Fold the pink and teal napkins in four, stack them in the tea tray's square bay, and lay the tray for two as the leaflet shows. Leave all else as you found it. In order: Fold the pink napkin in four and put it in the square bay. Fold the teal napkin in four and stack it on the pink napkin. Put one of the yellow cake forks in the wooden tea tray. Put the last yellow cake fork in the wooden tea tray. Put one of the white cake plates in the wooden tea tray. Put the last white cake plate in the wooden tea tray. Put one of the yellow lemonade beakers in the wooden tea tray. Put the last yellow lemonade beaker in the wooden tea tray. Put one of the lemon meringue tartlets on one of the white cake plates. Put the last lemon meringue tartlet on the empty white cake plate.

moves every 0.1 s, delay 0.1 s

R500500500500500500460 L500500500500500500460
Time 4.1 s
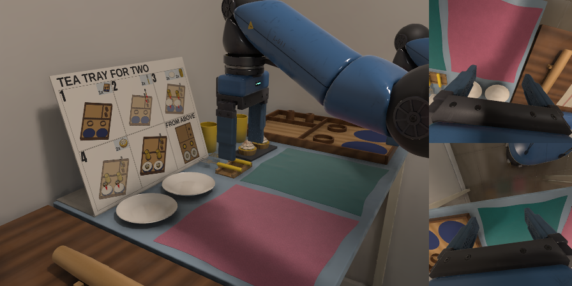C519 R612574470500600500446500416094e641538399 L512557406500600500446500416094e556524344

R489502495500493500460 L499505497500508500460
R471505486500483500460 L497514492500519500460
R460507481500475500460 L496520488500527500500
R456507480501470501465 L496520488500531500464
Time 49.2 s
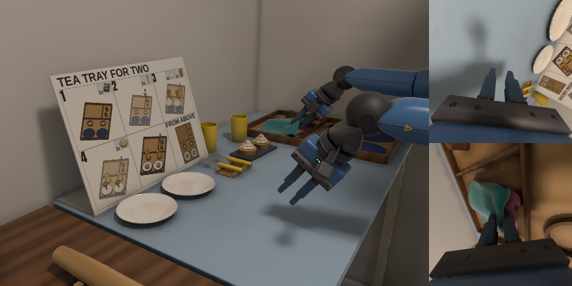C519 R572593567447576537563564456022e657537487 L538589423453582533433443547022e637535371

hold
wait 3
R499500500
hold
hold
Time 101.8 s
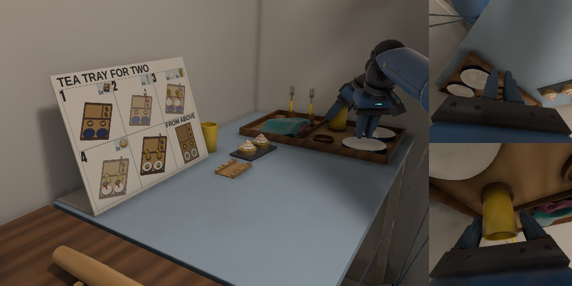C519 R609590580463582544424500435074e686536497 L601579492500594535400501497016e604530392

hold
R504481495 L480498508501489500540
R509465489499500499500 L460497515502477499540
R519469479495499496500 L453496517502471499540
R529481469491498492500 L453496518502469498540
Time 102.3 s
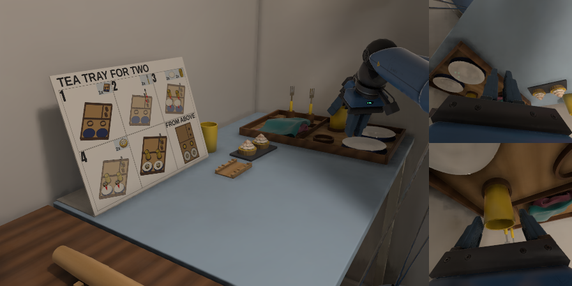C519 R611582578463582543424500435074e688536495 L592578495495593536402502481017e608532396

R534494462488498489500 L451496518502468498540
R534505462487498488500 L449496518503468498529
R521506476491498492500 L447496519503468498500
R507503492 L445496519503468498500
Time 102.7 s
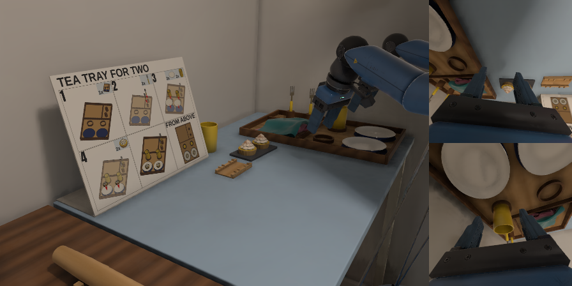C519 R625578563474592528426500433074e694533488 L571577503481592533422506438060e610536410

R501501499499500499500 L443495520503468498500
L443495521503468497500
L442495521502468497500
L441495520501469497500
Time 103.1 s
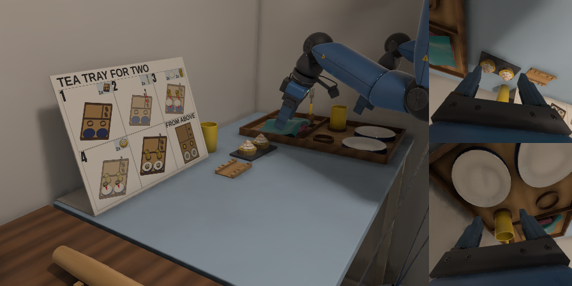C519 R627579561477594525427500432074e695533487 L546575512471592526460513409075e602538429

L442495520500469497500
L443495520499470497500
L442496519497471496500
L444497518494474495500
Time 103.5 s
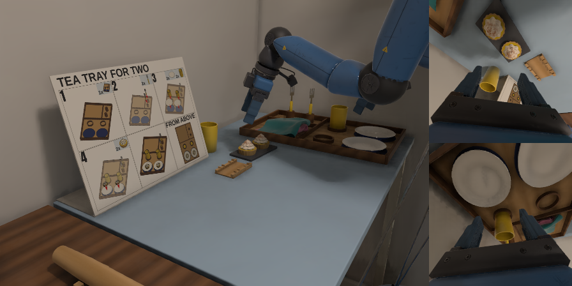C519 R627579561477594525427500432074e694533488 L521574521467594511505514401075e586534451

L452501516493482494500
L461506513493490494500
L477505507495495496500
L492500502
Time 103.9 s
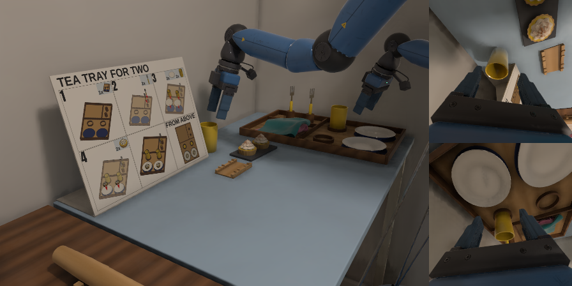C519 R627579561477594525427500432074e694533488 L500575528475597493534502406075e566519471

L500499500
hold
hold
hold
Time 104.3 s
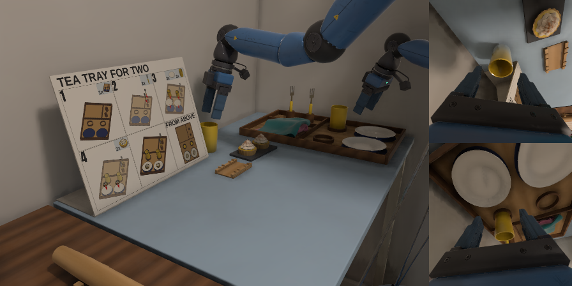C519 R627579561477594525427500432074e694533488 L498575528476597491536500407075e564516473

hold
L500501501
hold
L501499500
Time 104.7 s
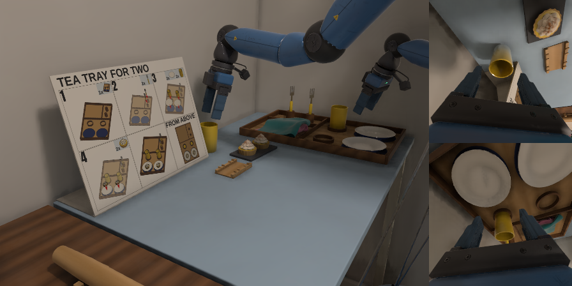C519 R627579561477594525427500432074e694533488 L497575529476597491535500406075e564516473

hold
hold
L495521497
L491540495
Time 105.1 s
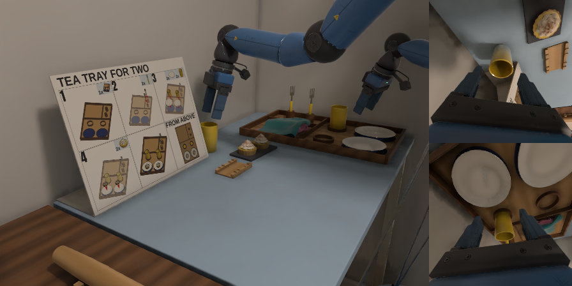C519 R627579561477594525427500432074e694533488 L498575529476597491535500406075e564516473

L491542495
L493533497
L496519498
hold
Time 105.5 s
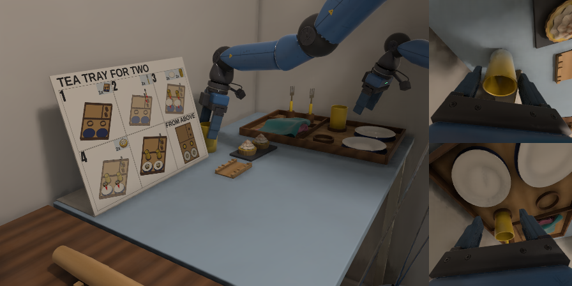C519 R627579561477594525427500432074e694533488 L494592527476597491535500406075e560512476

L500499500500500501500
L501499500500500500480
L500500500500500500500
hold
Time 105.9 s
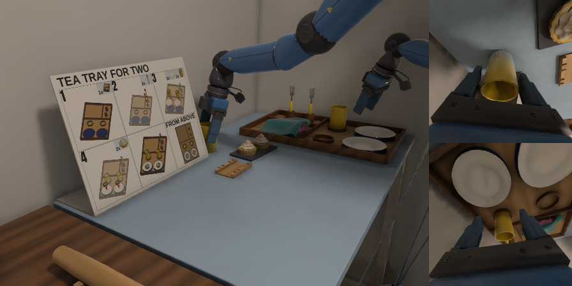C519 R627579561477594525427500432074e694533488 L494593527476597491535500406075e559511476

L500500500
hold
hold
L500499500500500500494
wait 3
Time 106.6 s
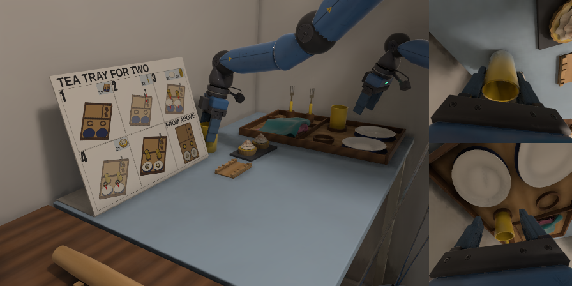C519 R627579561477594525427500432074e694533488 L494593527476597491535500406059e559511476

hold
hold
L500498500
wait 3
L500486500
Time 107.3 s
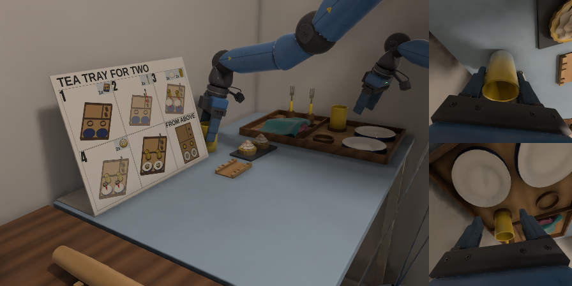C519 R627579561477594525427500432074e694533488 L494593527476597491535500406059e559511476

L502472500500501500500
L512461503500505500500
L526458505500511500500
L540467508500520500500
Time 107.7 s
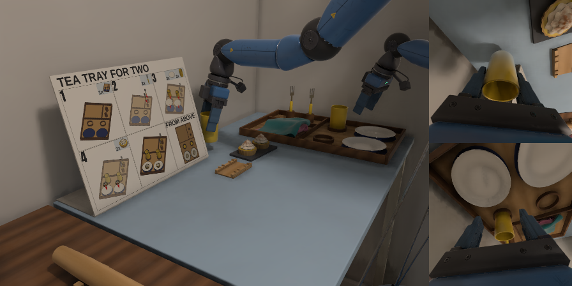C519 R627579561477594525427500432074e694533488 L496582527475597492532500405059e563516473

L551482511499527500500
L556492513499531500500
L556497514499531500500
L557500514500531499500
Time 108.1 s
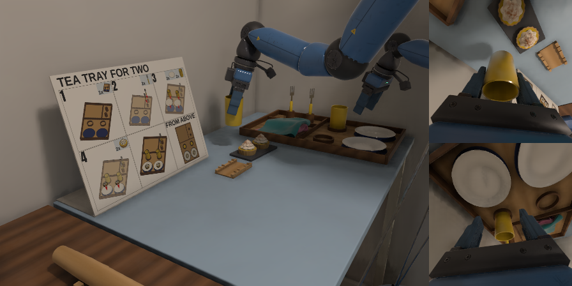C519 R627579561477594525427500432074e694533488 L516572532473596501495500400059e577526466

L557500513500531499500
L558500513500531500500
L558500513500531500500
L558500513500531499500
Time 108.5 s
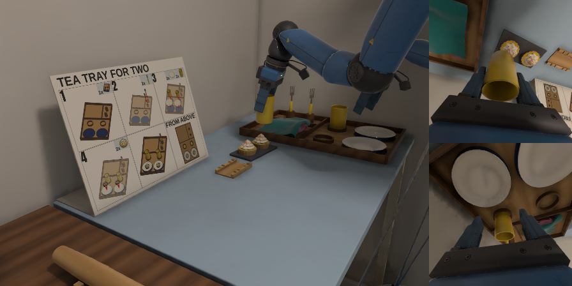C519 R627579561477594525427500432074e694533488 L538572537476596512456500410059e588531459

L558499513500531499500
L558500513500531500500
L558502513499531500500
L557508513500530499500
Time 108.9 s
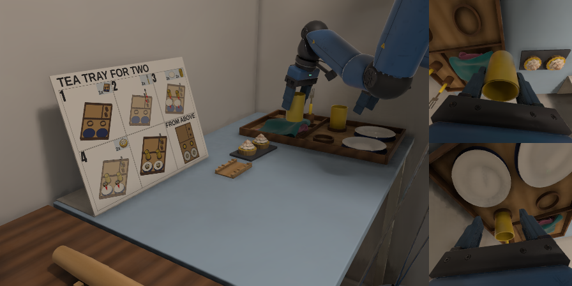C519 R627579561477594525427500432074e694533488 L566572543485596522417499445059e595534455

L553516511500526499500
L540526507500517500500
L523531504500508500500
L510522502500503499500
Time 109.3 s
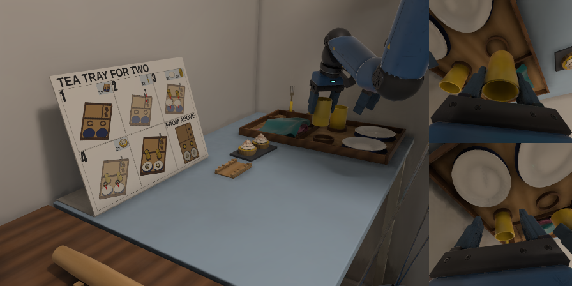C519 R627579561477594525427500432074e694533488 L588579548494597525402499479059e600534454

hold
hold
hold
L500506499
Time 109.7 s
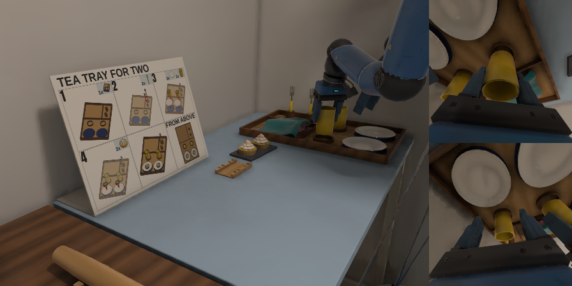C519 R627579561477594525427500432074e694533488 L591584548495597525402500482059e600534454

L500513499
L500515499
L500513500
L500507500
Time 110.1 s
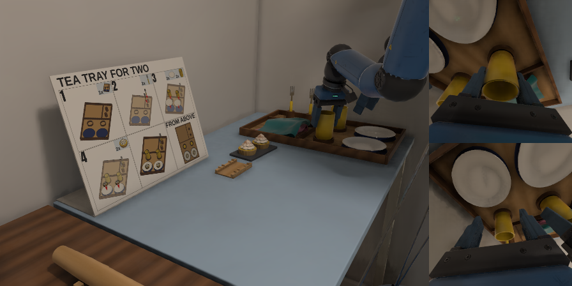C519 R627579561477594525427500432074e694533488 L591589548495597525402500481059e600534454

hold
hold
L500500500500500500515
L500500500
hold
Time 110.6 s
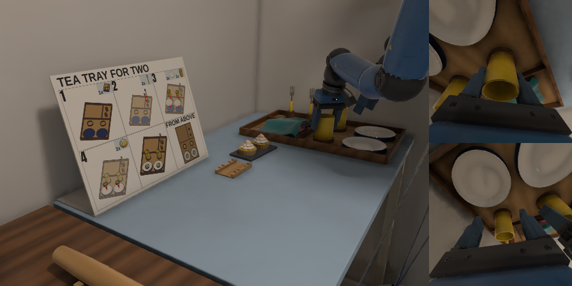C519 R627579561477594525427500432074e694533488 L591591548495597525402500481059e600534454

hold
hold
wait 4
L501500499
hold
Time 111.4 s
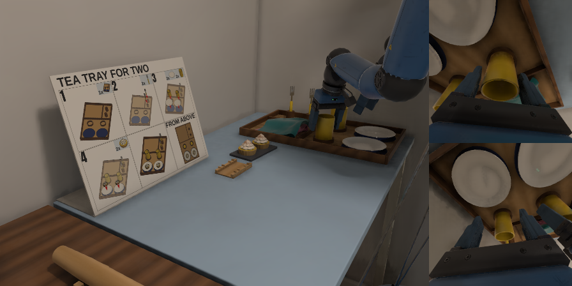C519 R627579561477594525427500432074e694533488 L591591548495597525402500481074e600534454

L500500500
hold
L500496500
L501478497
R496499499500499500491 L500461491501500500500
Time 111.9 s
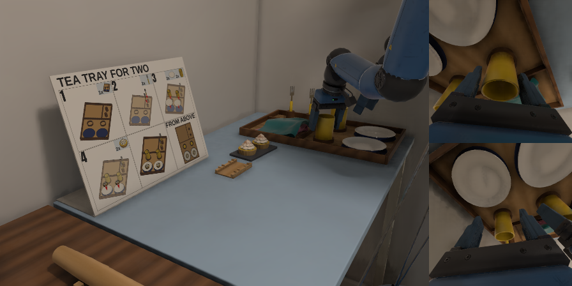C519 R627579561477594525427500432074e694533488 L591590548495597525402500481074e600534453

R478495493499495500500 L495465475507499502500
R458490486499490499500 L488480457513498503500
R446488481499484498500 L484493446519497504500
R440489478498479497500 L482500443522496505500
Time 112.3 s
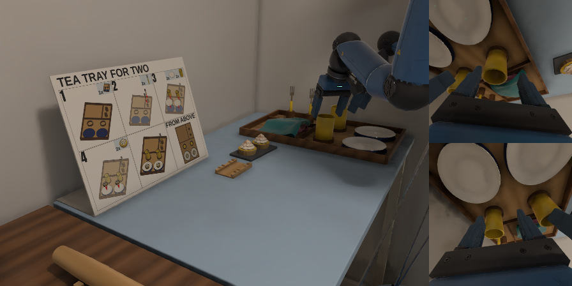C519 R617577558476594523432500427065e692535494 L589577538493593535402500480074e601537439

R438491478498477497500 L482503443521496505500
R438493479498477498500 L484503449517496504500
R439496479498477498500 L491501469510498503500
R439499479498477497500 L497500490
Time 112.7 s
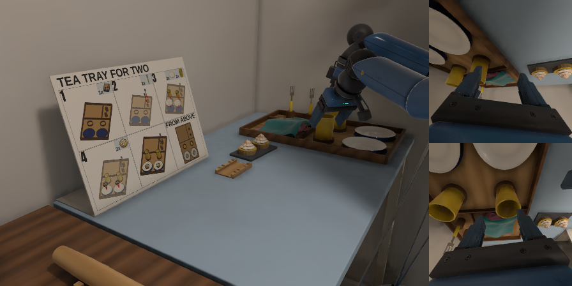C519 R591573549474596513459501409065e676538508 L581578514485579560403500475074e609533401

R439503480498477497500
R439506481499477497500
R439509480500477497500
R441512480500479497500
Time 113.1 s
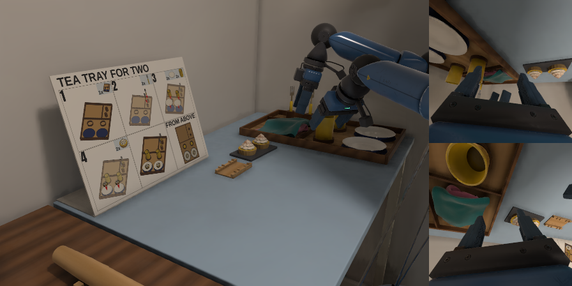C519 R564574540476597502493500400065e652535515 L580578512483577562403500474074e611532398

R449517482499485499500
R460520487499492500500
R478513494500497500500
R493504499
